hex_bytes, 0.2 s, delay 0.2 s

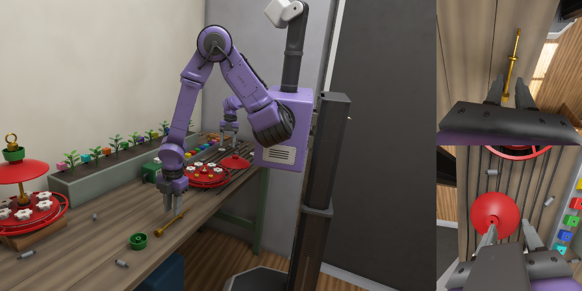R 73 482 1384, -4 98 -18, -99 -1 16, 54. L -125 521 814, 0 100 0, 88 0 -48, 28. Base. Camera 1381, 2 33 94, 100 -5 0

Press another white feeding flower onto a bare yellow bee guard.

68F62680A8368527236C9800800800800800800B49800800800
